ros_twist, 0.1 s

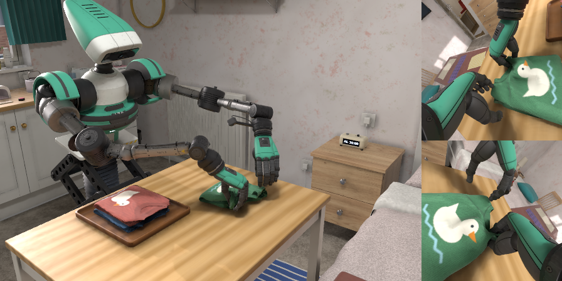R 708 -8 23, 0 0 -100, 74 67 0, 0, tips 16 38 124, 22 54 127, 4 48 125, -12 47 122, -28 49 109. L 712 123 64, -1 -2 -100, -69 72 -1, 60, tips 15 -10 124, 21 -85 126, 4 -84 125, -12 -85 122, -28 -87 109. Base. Camera 1339 -851 604, -61 71 -33, 76 65 -2

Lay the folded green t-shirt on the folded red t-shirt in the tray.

right_twist: {linear: {x: 0.000, y: 0.000, z: 0.000}, angular: {x: 0.00, y: 0.00, z: 0.00}}
right_gripper: {position: 0.000}
right_thumb: {thumb_x: 0.000, thumb_y: 0.000, thumb_z: 0.000}
right_index: {index_x: 0.000, index_y: 0.000, index_z: 0.000}
right_middle: {middle_x: 0.000, middle_y: 0.000, middle_z: 0.000}
right_ring: {ring_x: 0.000, ring_y: 0.000, ring_z: 0.000}
right_little: {little_x: 0.000, little_y: 0.000, little_z: 0.000}
left_twist: {linear: {x: -0.003, y: -0.003, z: -0.080}, angular: {x: 0.00, y: 0.00, z: 0.00}}
left_gripper: {position: 0.060}
left_thumb: {thumb_x: 0.000, thumb_y: 0.000, thumb_z: 0.000}
left_index: {index_x: 0.000, index_y: 0.000, index_z: 0.000}
left_middle: {middle_x: 0.000, middle_y: 0.000, middle_z: 0.000}
left_ring: {ring_x: 0.000, ring_y: 0.000, ring_z: 0.000}
left_little: {little_x: 0.000, little_y: 0.000, little_z: 0.000}
cmd_vel: {linear: {x: 0.000, y: 0.000}, angular: {z: 0.00}}
